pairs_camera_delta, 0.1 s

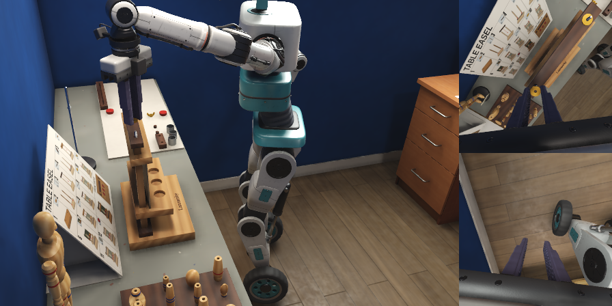R 155 21 2319, -3 84 54, -4 54 -84, 36. L -240 -90 1101, -2 84 53, 48 -46 75, 23. Base. Camera 1728, 3 -84 -54

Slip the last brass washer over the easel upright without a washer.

R: position x=+0 y=+0 z=+0 | L: position x=+2 y=+12 z=+6 rotation rx=+0.4 ry=-0.6 rz=+0.0 grip=-22 | base forward=+0 left=+0 turn_left=+0.0
